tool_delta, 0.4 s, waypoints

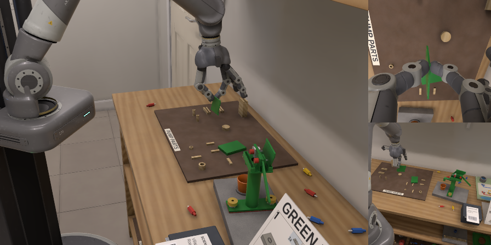R 100 515 1208, 9 100 2, 96 -9 27, 0, tips 0 -12 175, 30 94 176, 0 9 177, -30 95 176. Camera 675, 0 46 89, 100 0 0

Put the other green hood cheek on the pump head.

R386480468500491502500t500508496i500500500m500487494r500499500
